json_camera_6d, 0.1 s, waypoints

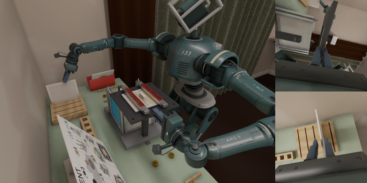R -458 -73 976, -44 86 26, -48 -47 74, 20. L 70 83 604, -47 -48 74, 0 -84 -54, 8. Base. Camera 626, 0 -84 -54
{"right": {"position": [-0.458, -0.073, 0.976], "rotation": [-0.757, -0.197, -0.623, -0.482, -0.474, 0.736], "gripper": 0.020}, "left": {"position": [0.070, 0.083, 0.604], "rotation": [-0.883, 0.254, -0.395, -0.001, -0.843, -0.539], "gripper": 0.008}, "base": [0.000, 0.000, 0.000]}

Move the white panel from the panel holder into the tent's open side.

{"right": {"position": [-0.460, -0.056, 0.988], "rotation": [-0.760, -0.199, -0.619, -0.477, -0.476, 0.739], "gripper": 0.020}, "left": {"position": [0.070, 0.082, 0.604], "rotation": [-0.883, 0.255, -0.395, 0.006, -0.834, -0.551], "gripper": 0.000}, "base": [0.001, 0.000, 0.000]}
